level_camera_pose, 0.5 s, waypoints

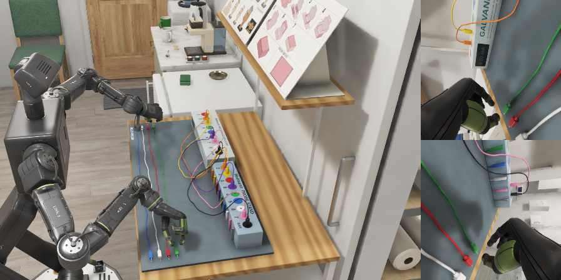R -90 1090 1064, 14 74 -66, 98 0 21, 8, tips 15 30 124, 15 63 126, 6 44 74, -10 40 66, -22 39 59. L -251 1091 1865, -13 75 65, -98 0 -20, 7, tips 15 -31 124, 15 -63 125, 6 -44 74, -10 -41 66, -21 -39 60. Base. Camera 1148, 1 54 84, 100 -2 0
R477773516514574434598500521008t500500500i500500500m500500500r500500500l500500500 L437773716487575565402500480007t500500500i500500500m500500500r500500500l500500500 B500500500

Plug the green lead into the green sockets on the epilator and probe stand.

R479782516517557420598500521008i500501500r500500499 L438782716484558580402499481008t500499500
